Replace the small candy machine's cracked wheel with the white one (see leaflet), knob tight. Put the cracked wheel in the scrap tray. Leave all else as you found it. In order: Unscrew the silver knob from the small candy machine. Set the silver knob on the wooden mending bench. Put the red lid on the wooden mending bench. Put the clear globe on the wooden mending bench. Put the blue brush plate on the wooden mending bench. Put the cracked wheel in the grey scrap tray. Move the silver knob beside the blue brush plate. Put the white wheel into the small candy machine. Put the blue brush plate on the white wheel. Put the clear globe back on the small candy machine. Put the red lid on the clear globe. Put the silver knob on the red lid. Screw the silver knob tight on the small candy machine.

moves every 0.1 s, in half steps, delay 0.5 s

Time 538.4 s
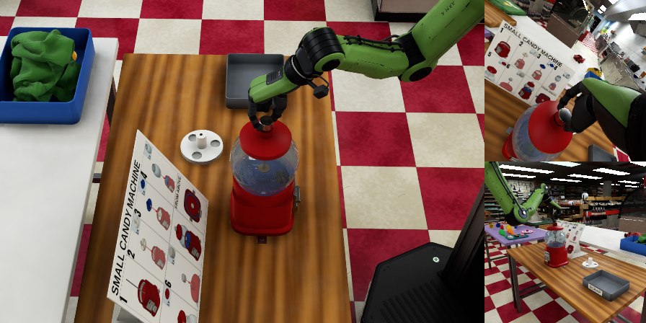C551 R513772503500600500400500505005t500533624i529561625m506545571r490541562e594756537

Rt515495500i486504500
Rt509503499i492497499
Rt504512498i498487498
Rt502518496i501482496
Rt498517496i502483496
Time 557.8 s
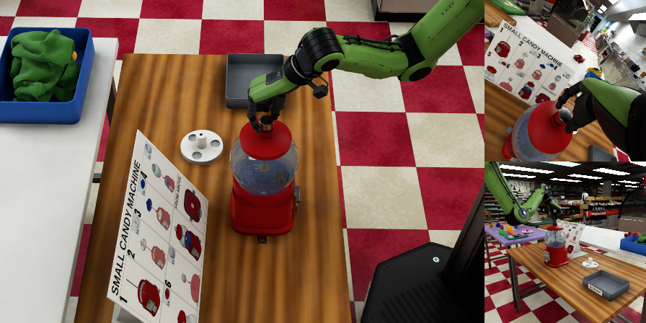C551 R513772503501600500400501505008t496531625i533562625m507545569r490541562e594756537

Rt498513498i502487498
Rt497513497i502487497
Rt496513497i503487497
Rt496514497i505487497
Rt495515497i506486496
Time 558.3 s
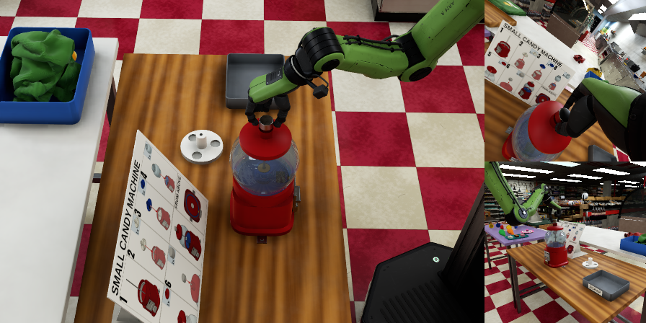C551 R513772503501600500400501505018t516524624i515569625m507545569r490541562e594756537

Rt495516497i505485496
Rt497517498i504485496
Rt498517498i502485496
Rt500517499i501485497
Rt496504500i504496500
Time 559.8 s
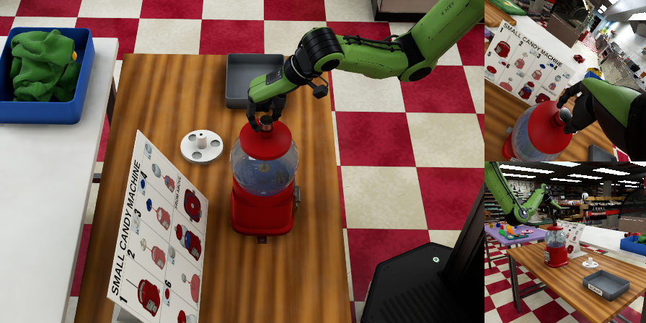C551 R513772503501600500400501505011t498529625i532565626m507545569r490541562e594756537

Rt498513498i502487498
Rt497513497i503487497
Rt496513497i503487496
Rt496514497i505487496
Rt495515497i505486496
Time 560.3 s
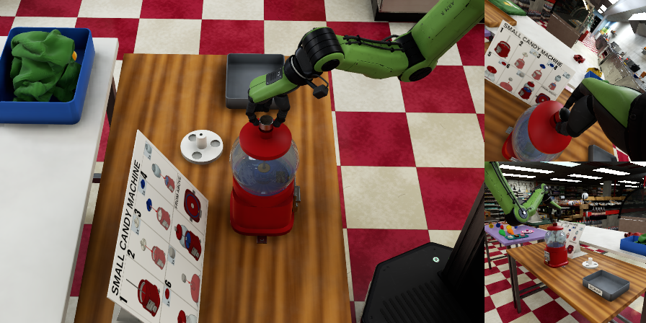C551 R513772503501600500400501505016t516525624i515568625m507545569r490541562e594756537

Rt495517498i505485497
Rt497518498i504485497
Rt499518498i502484496
Rt502516498
Rt496502500i503498500
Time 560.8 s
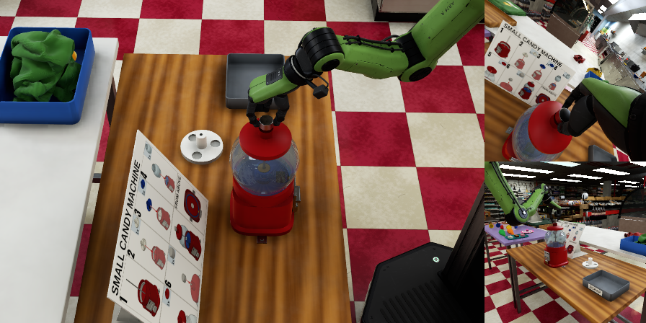C551 R513772503500600500400500505015t511526625i519566626m507545569r490541562e594756537

Rt495499500i504501500
Rt497498500i503502500
Rt503495500i498506500
Rt511491500i489509500
Rt517491500i483508500
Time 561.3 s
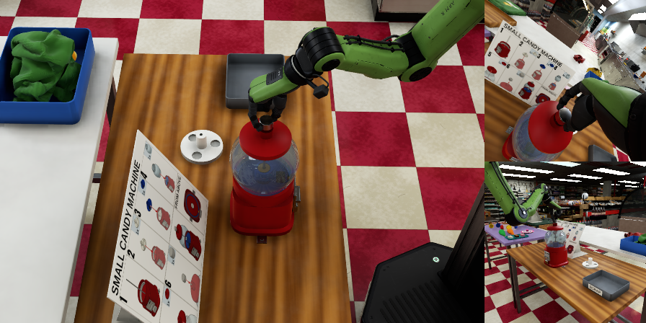C551 R513772503501600500400501505005t500532625i530561626m507545569r490541562e594756537

Rt516495499i485504499
Rt510502499i492497499
Rt504509498i498490498
Rt501514498i501486498
Rt498513498i502487498
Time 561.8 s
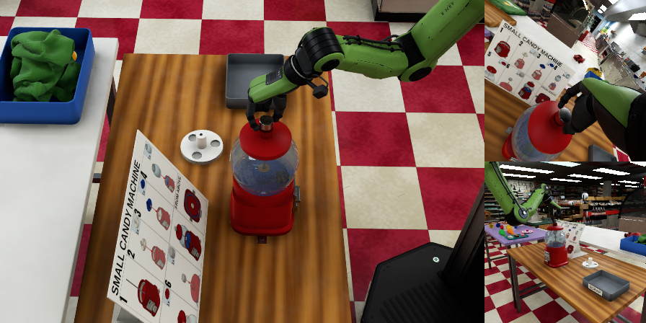C551 R513772503501600500400501505016t504526625i526569626m507545569r490541562e594756537

Rt497512498
Rt497513497i504487497
Rt496513497i505487496
Rt495515497i505486496
Rt495516498i505486497
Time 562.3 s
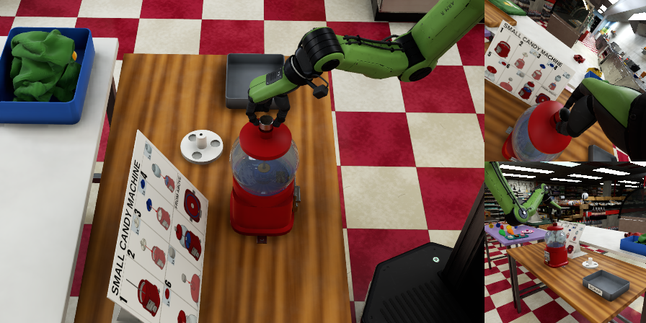C551 R513772503501600500400501505016t516525624i515567625m507545569r490541562e594756537

Rt496517498i504485497
Rt498518498i503485496
Ri501485496
Rt496504500i503496500
Rt496500500i504500500
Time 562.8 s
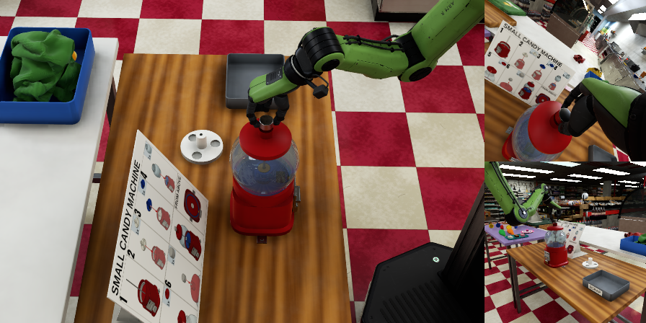C551 R513772503500600500400500505014t510526625i520566626m507545569r490541562e594756537

Rt496498500i503502500
Rt501496500i500504500
Rt508493500i493508500
Rt515491500i485509500
Rt517493500i483506500
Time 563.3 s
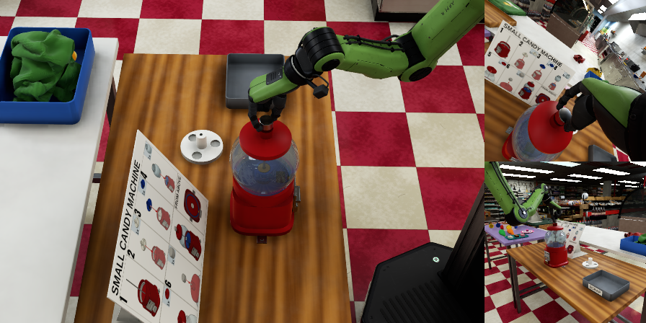C551 R513772503500600500400500505005t499532625i531561626m507545569r490541562e594756537

Rt512498499i489500499
Rt506506499i496493499
Rt502513498i501487498
Rt501514498i502486498
Rt498512497
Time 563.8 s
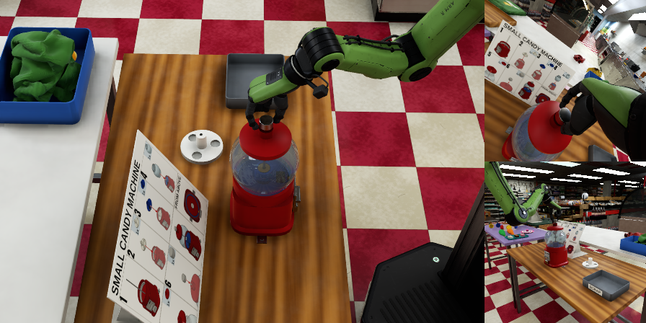C551 R513772503501600500400501505018t507524625i522570626m507545569r490541562e594756537

Rt497512497i503488497
Rt496513497i504487496
Rt495514497i505487496
Rt495515497i505486496
Rt496517498i505486497
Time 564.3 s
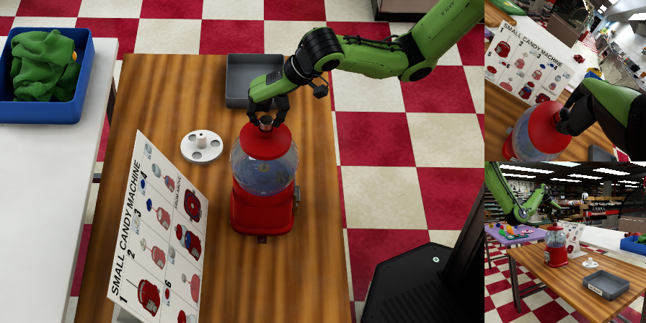C551 R513772503500600500400500505015t516526625i515567626m507545569r490541562e594756537

Rt497517498i503485496
Rt499517499i501485497
hold
Rt496502500i504499500
Rt495499499i504502499
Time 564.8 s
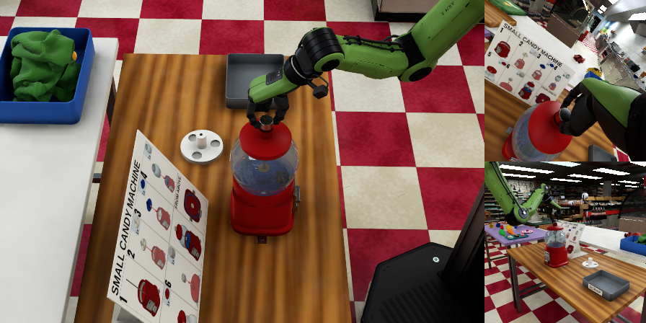C551 R513772503500600500400500505013t507527624i523565626m507545569r490541562e594756537

Rt497497500i502504500
Rt505493500i496507500
Rt513491500i488509500
Rt518492500i483507500
Rt515496499i487503500
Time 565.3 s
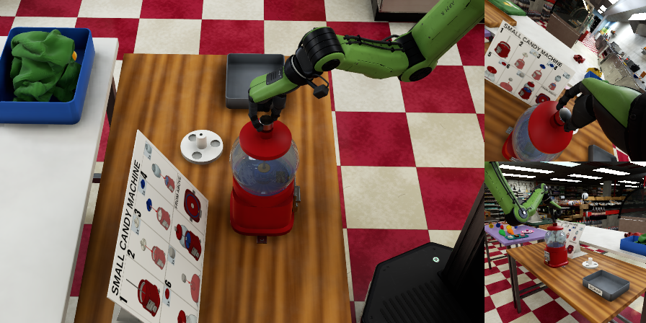C551 R513772503500600500400500505006t498532625i531561626m507545569r490541562e594756537

Rt508503499i493496499
Rt503511498i499489498
Rt501514498i502486498
Rt498512498i502487498
Rt497512497
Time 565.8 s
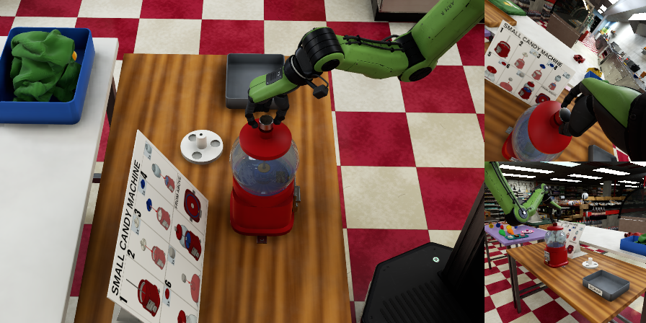C551 R513772503500600500400500505020t511523625i519571626m507545569r490541562e594756537

Rt496512497i503487496
Rt495513497i505487496
Rt495515497i506487496
Rt495516498i505486497
Rt497517498i504486497
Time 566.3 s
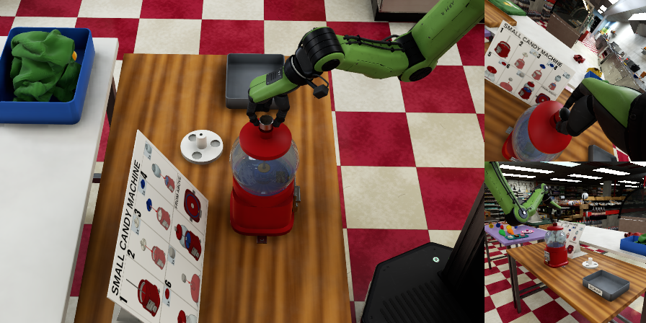C551 R513772503500600500400500505015t515526625i515567626m507545569r490541562e594756537

Rt498517499i502485497
Rt501516498i500485496
Rt496503500i503498500
Rt495500500i504501500
Rt496498500i504503500
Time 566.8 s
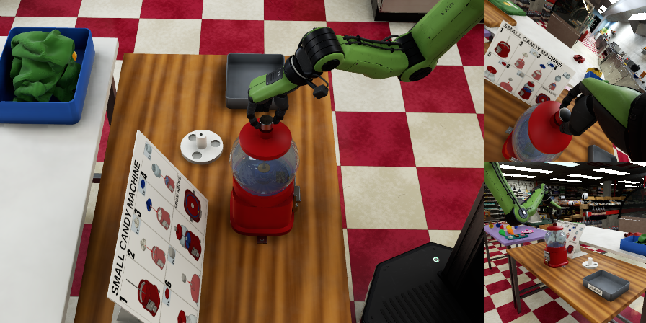C551 R513772503500600500400500505011t506528625i524565626m507545569r490541562e594756537

Rt501495500i499505500
Rt510492500i491508500
Rt517492500i484508500
Rt517494500i484506500
Rt511500499i491499499
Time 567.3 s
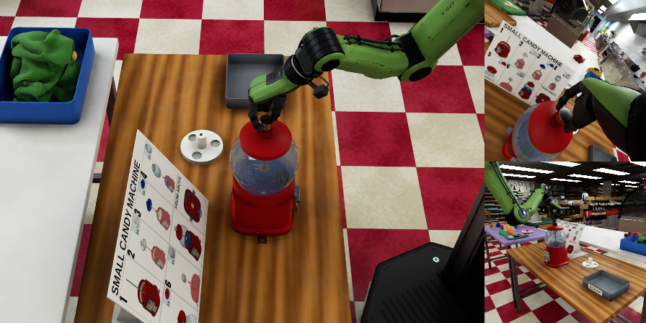C551 R513772503501600500400501505006t497531625i532561626m507545569r490541562e594756537

Rt505508499i497492499
Rt501513498i501486498
Rt498513498i502487498
Rt497512497
Rt496512497i503487497
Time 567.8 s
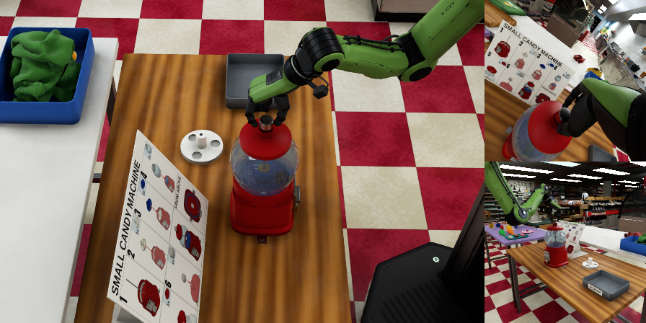C551 R513772503501600500400501505020t514523625i516571626m507545569r490541562e594756537

Rt496513497i504487496
Rt496514497i505487496
Rt496515497i505486496
Rt496517498i504486497
Rt498517499i503485497
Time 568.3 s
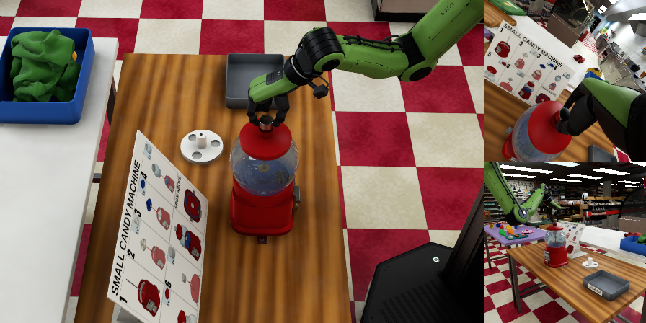C551 R513772503500600500400500505015t515526625i516567626m507545569r490541562e594756537

Rt500517499i501485497
Rt503513499i499488497
Rt501507499i499494498
Rt497501499i502500499
Rt495499499i504502499
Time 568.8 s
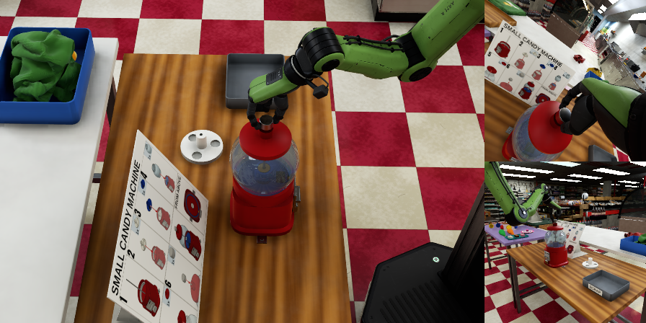C551 R513772503500600500400500505010t504529625i526564626m507545569r490541562e594756537

Rt498496500i500505500
Rt506492500i494508500
Rt514491500i487509500
Rt516493500i485507500
Rt498501500i501499500
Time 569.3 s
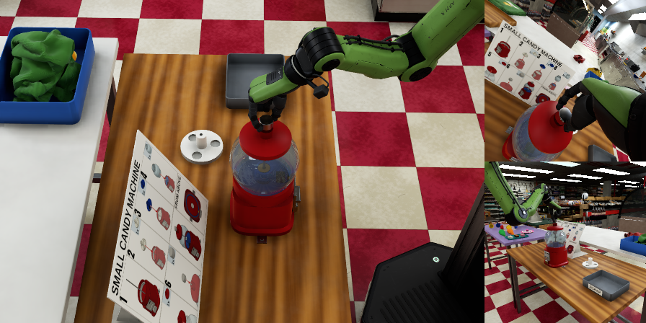C551 R513772503501600500400501505006t498532625i532561625m507545569r490541562e594756537

Rt503499500i497501500m500499504r500499502
Rt505499499i496501500m499499505r500499504
Rr500499504
Rt504505500i495502500
Rt501505500i498496500
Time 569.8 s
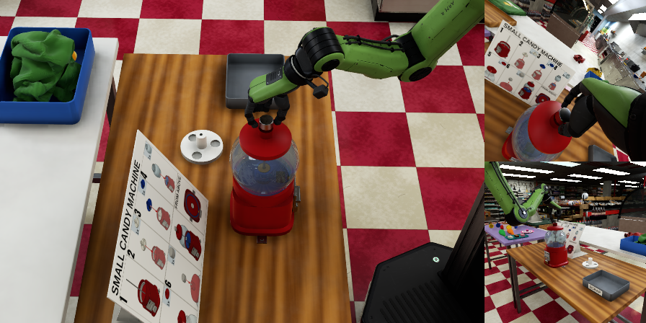C551 R513772503500600500400500505020t511523625i519571625m507545569r490541562e594756537

hold
Rt500499500i500495500
Ri500494500
Rt501505499i501496499
Rt501511498i501493498m500500497r500500497
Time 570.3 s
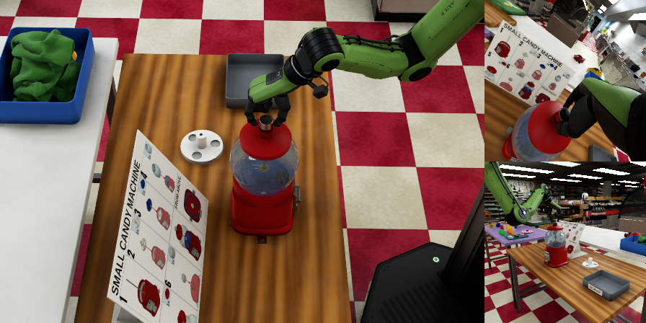C551 R513772503501600500400501505020t515523624i516572625m506544574r490540566e594756537

Rt501514497i501492498
Rm500500497r500500497
Ri501491498m500500497r500500497
Rt501511498m500500497
Rm500500497r500500497
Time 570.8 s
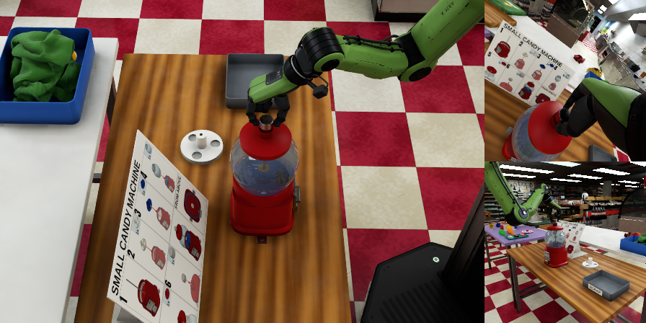C551 R513772503500600500400500505017t515524625i515568626m506544574r490540566e594756537

Rm500500497r500501497
hold
Rm500500497r500501497
hold
Rm500500497r500501498
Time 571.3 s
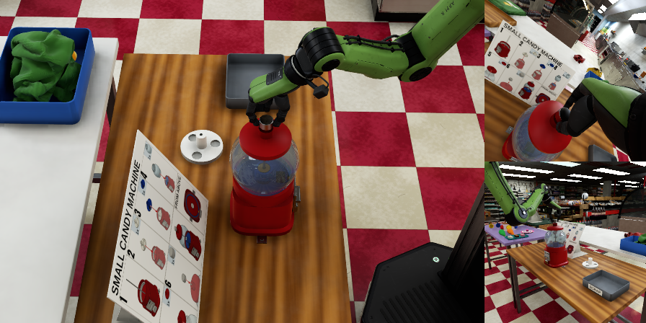C551 R513772503501600500400501505015t515526625i515568625m506544569r490540561e594756537

hold
hold
Rt500511497m500501499r500501499
hold
hold
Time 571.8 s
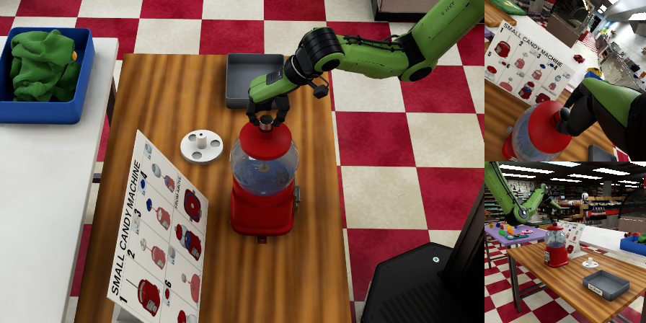C551 R513772503501600500400501505015t515526625i515568625m506544564r490542557e594756537

hold
Rt501508498i501492498m500500501r500500501
Rt500498500i500502500m500500502r500499502
Rt500495500i500505500m500500503
Rr500499502
Rt501498500i499503500m500499502r500500502
Rt502499500m500499502r500500502
Rr500500502
Rt501504500i500496500m500500502
Rt500510499i501490499
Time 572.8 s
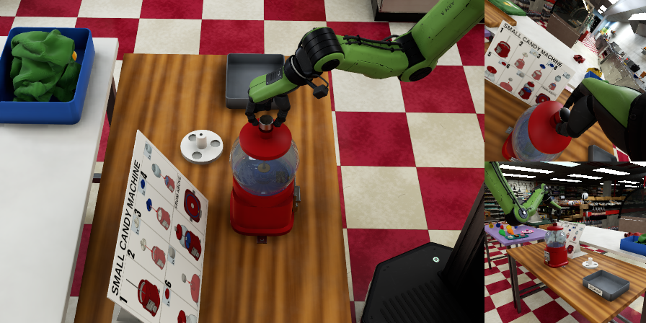C551 R513772503500600500400500505019t515523624i515570625m506545564r490542557e594756537

Rt500515498i502486498r500500501
Rt497513498i502487498
hold
Rt496512497i503488497
Rt495513497i504488497m500500501
Rt495514497i506487496
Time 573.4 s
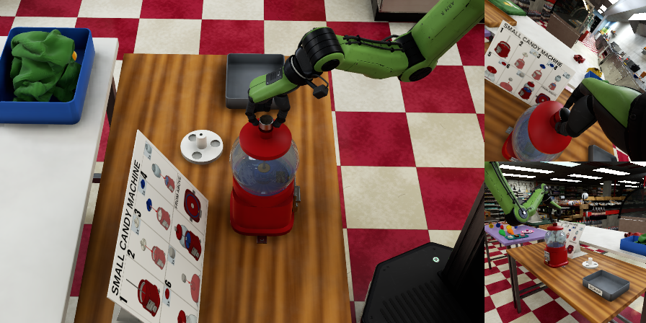C551 R513772503501600500400501505016t517525624i515568625m506544568r490542560e594756537

Rt495515497i506487496
Rt496516498i505486497
Rt498517498i503486497
Rt499517498i500486497r500500501
Rt495504500i503498500
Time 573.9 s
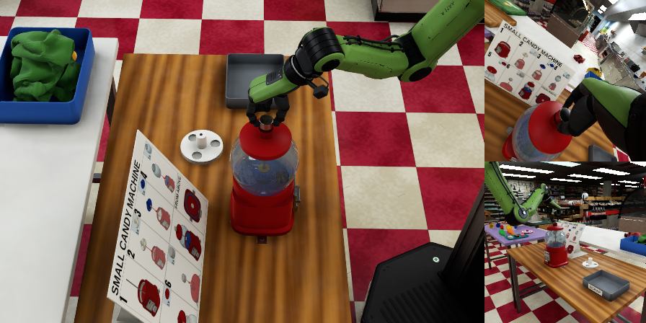C551 R513772503500600500400500505014t513526625i517567626m506544568r490542561e594756537

Rt495500500i504501500
Rt495499500i504503500
Rt500496500i501505500
Rt507493500i493508500
Rt515491500i485509500
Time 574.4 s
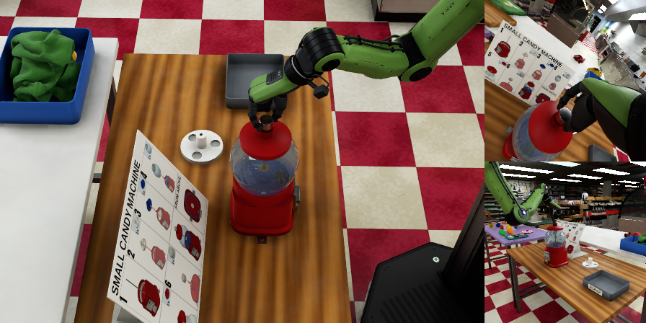C551 R513772503501600500400501505005t500532625i530561625m506544569r490542561e594756537

Rt518492500i483506500
Rt513498499i488501499
Rt507506499i495493499
Rt502512498i500487498
Rt501514498i502486498
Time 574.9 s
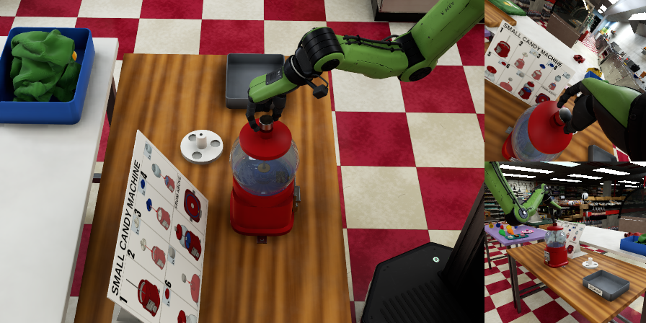C551 R513772503501600500400501505011t498529625i531566626m506544569r490542562e594756537

Rt498512498
Rt497512497i503488497m500501501
Rt495513497i504488497
Rt495514497i505487497
Rt495515498i506487497
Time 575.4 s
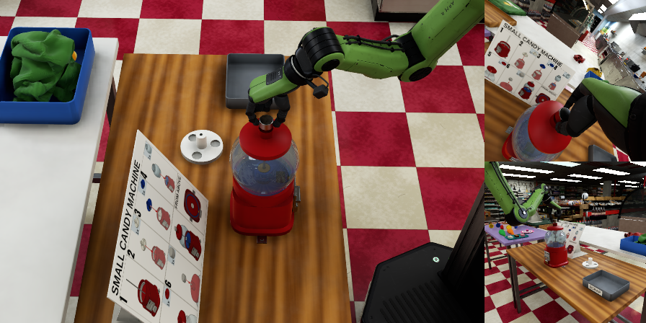C551 R513772503501600500400501505015t516525624i515568625m506544569r490542562e594756537

Rt496516498i505486497
Rt498517498i504486497
Rt499517498i501486497
Ri499486496
Rt496502500i504499500
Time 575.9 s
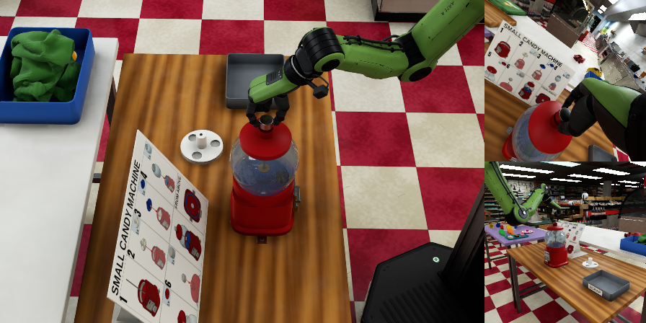C551 R513772503500600500400500505014t510526625i520567626m506544570r490542562e594756537

Rt495498500i505502500
Rt497497500i503504500
Rt504494500i497507500
Rt512491500i488509500
Rt518491500i483508500
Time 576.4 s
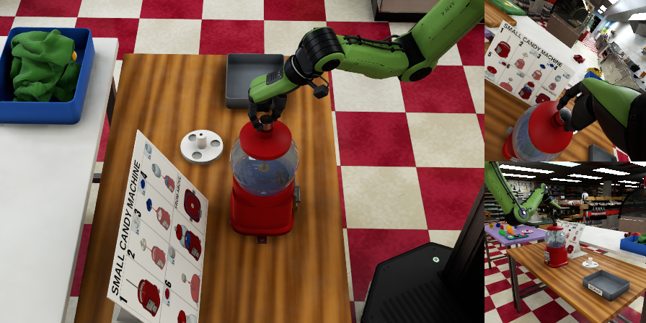C551 R513772503500600500400500505005t499533625i530561625m506545570r490542562e594756537

Rt516495499i486504500
Rt509503499i492497499
Rt504510498i499490498
Rt501514498i501486498
Rt498513498i502487498
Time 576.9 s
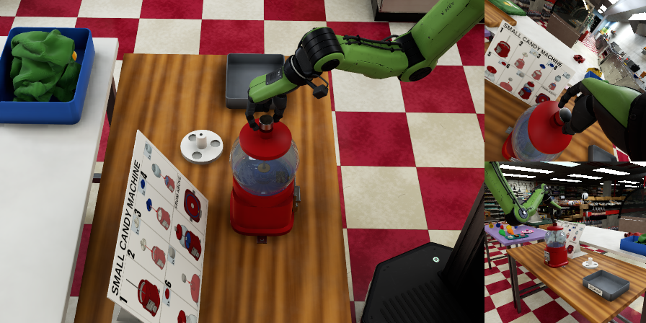C551 R513772503501600500400501505017t504525625i525570626m506545570r490542562e594756537

Rt497512498
Rt496512497i503488497
Rt495513497i505487497
Rt495515497i506487496
Rt496516498i505486497
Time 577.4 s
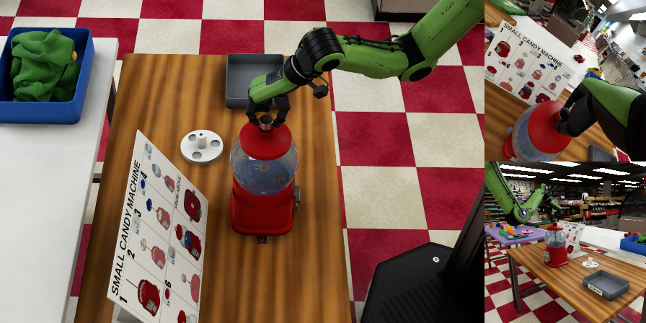C551 R513772503501600500400501505015t516526624i515568625m506544569r490542562e594756537

Rt498516498i504486497
Rt499517498i502486497
Ri500486497
Rt497502500i504498500
Rt496499500i505502500
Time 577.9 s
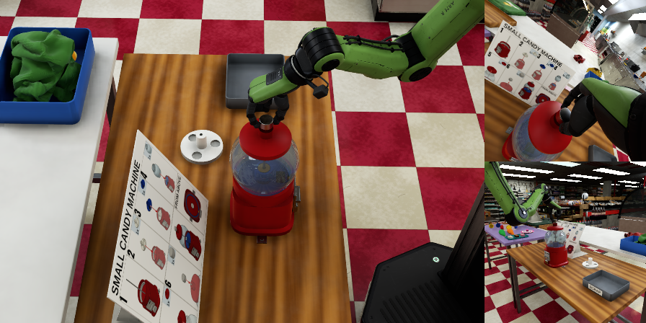C551 R513772503500600500400500505013t508527624i521566626m506545570r490542562e594756537

Rt496497501i504503500
Rt501495500i499506500
Rt509492501i491509500
Rt517491501i484509500
Rt518493500i484506500
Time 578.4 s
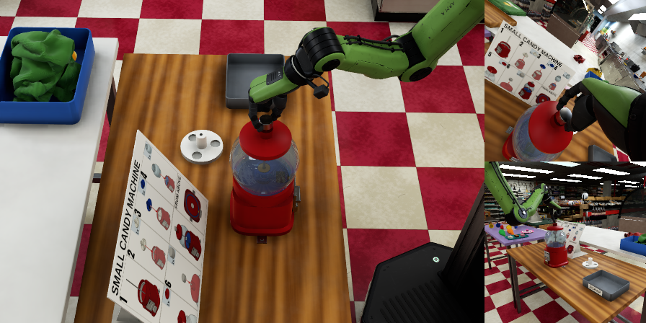C551 R513772503500600500400500505004t499533624i530560626m506545570r490542562e594756537

Rt512500499i490499499
Rt505507498i496492499
Rt501513498i500486498
Rt498513498i502487498
hold
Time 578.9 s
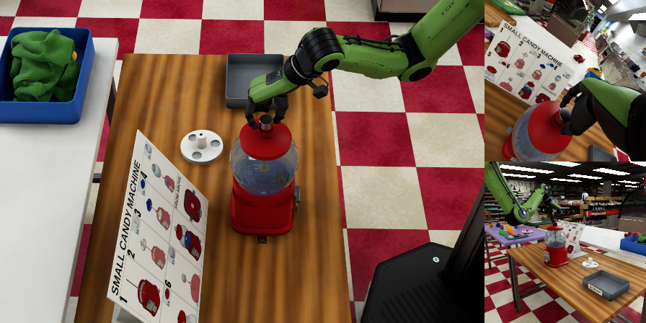C551 R513772503501600500400501505019t508523625i521571626m506545570r490542562e594756537

Rt497511497i502488497
Rt498512497i502488497
Rt498512497i503488497
Rt498513498i504488497
Rt498513498i504488497
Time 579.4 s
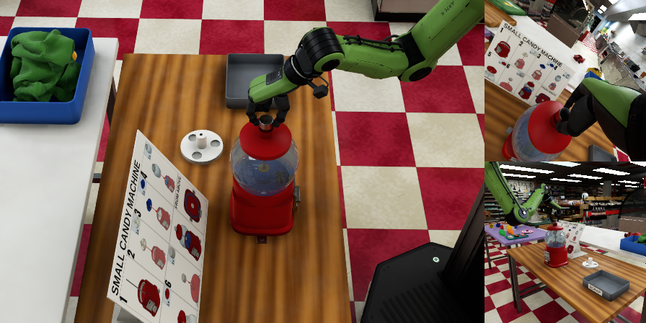C551 R513772503500600500400500505015t515526624i515567625m506544569r490542562e594756537

Rt499513498
Rt500513497i502488496
Rt499500500i502500500
Rt499498500i502503500
Rt499496500i502505500
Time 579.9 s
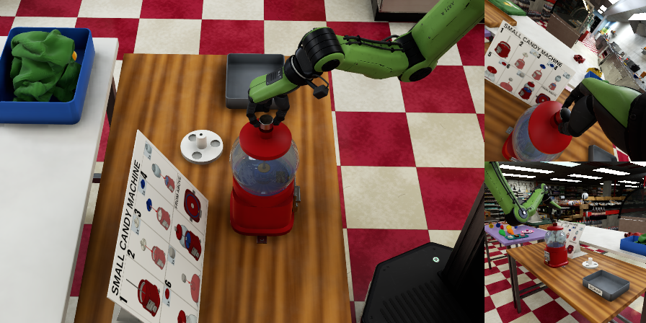C551 R513772503500600500400500505014t510527624i519567626m506545570r490542562e594756537

Rt500496500i500504500
Rt504496500i497504500
Rt508497500i492503500
Rt510498500i491502500
Rt508501500i494499500
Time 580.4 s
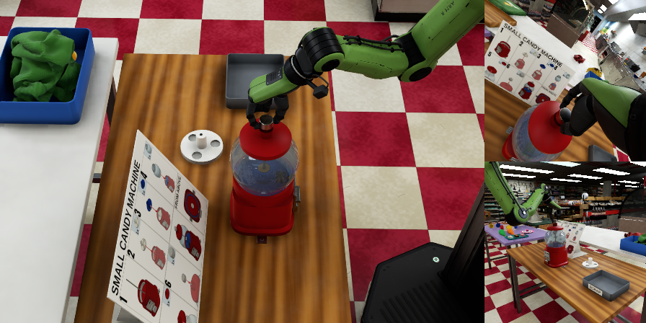C551 R513772503501600500400501505015t506526624i524567626m506545570r490542562e594756537

Rt504506499i498494499
Rt501512498i500488498
Rt500514498i501486498
Rt497512498
Ri502489498
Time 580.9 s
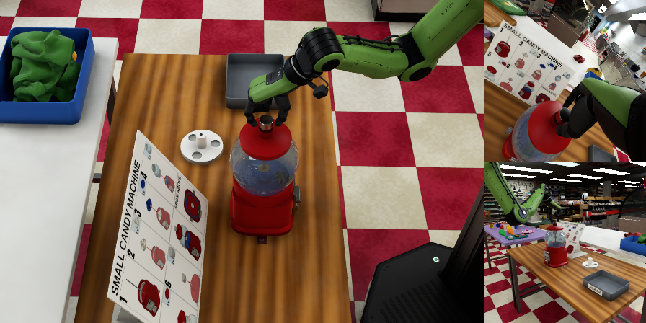C551 R513772503501600500400501505022t514521624i516573626m506545570r490542562e594756537

hold
hold
hold
Ri502489497
Rt499511497
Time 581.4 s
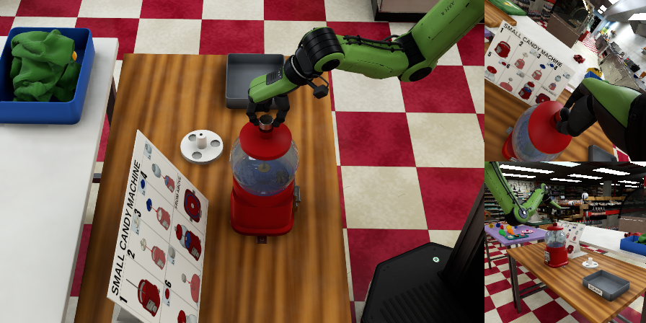C551 R513772503500600500400500505015t515526624i515567626m506544569r490542562e594756537

hold
hold
Rt502510498i500492498
Rt502502499i500499499
Rt502496500i500505500
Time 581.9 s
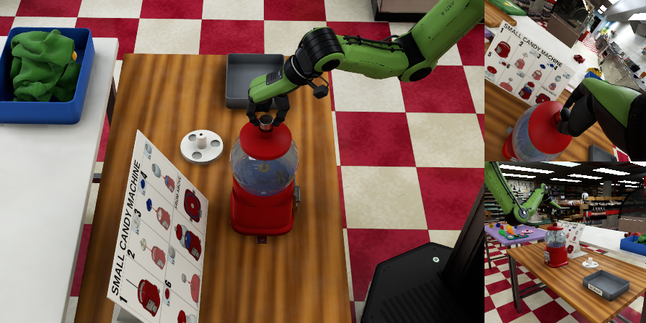C551 R513772503500600500400500505014t514526624i516567626m506544569r490542562e594756537

Rt501495500i500505500
hold
Ri499502500
hold
hold
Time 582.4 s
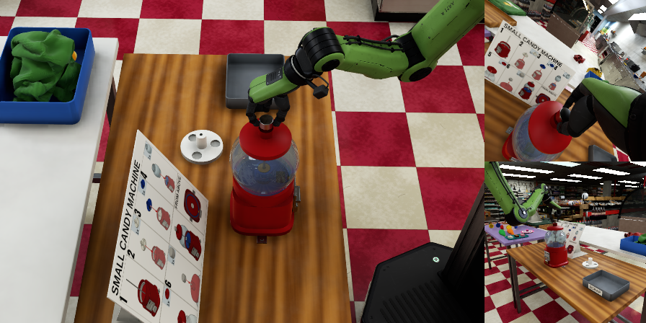C551 R513772503500600500400500505016t514525624i516568625m506545570r490542562e594756537

Rm500500502r500500501
Rt501500500m500499505r500498504
hold
Rm500500502r500499503
R500496500499500501500m500500501
R500494500
hold
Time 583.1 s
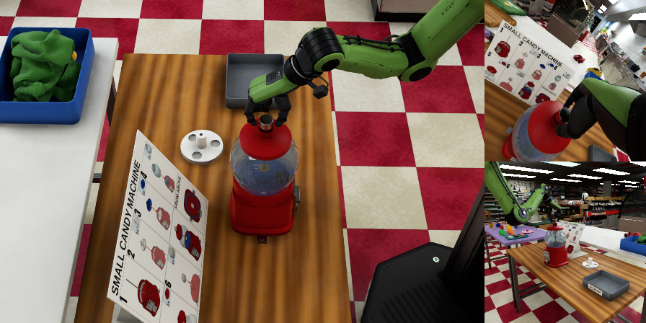C551 R513772503501600500400501505022t514521624i515573625m506544571r490542562e594756537

R500498500500500500500
hold
hold
Rt500506500i500495500
Rt500512500i500489500
